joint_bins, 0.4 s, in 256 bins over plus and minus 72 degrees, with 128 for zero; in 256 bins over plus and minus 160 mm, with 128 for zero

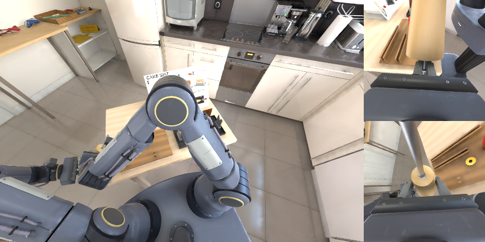R joints -54 53 20 102 -94 51 163, 355 248 942, 67 32 -67, -21 -78 -59, 58. L joints 35 43 -18 95 36 84 20, 356 321 832, -1 -88 -47, -100 1 0, 9. Torso joints 471. Base. Camera 41 -22 1475, 55 -20 -81, -34 -94 0

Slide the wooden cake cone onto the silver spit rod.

128 130 128 126 128 128 128 196 128 128 128 128 128 128 128 0 128 128 128 128
